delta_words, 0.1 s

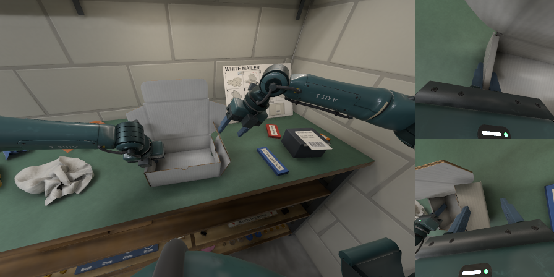R 82 276 404, -38 89 27, 92 34 18, 70. L -204 380 366, -9 87 48, 98 0 19, 9. Base. Camera 1245, 0 61 80, 100 0 0

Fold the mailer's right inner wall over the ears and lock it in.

R left 17 down 8 near 3 tipnear 1 tipleft 6 open 2 L down 1 tipaway 1 close 9
